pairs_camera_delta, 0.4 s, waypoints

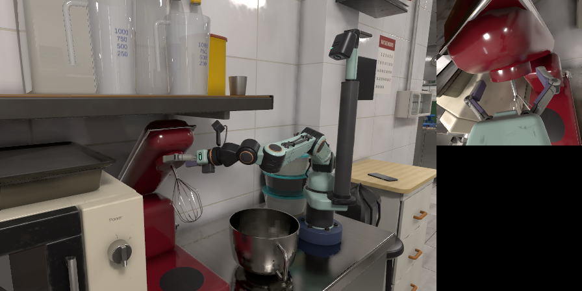R -110 43 727, -90 14 42, 44 17 88, 92. Camera 526, 0 -99 -17

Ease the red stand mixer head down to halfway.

position x=-18 y=+3 z=+9 rotation rx=+0.0 ry=+0.2 rz=+0.0
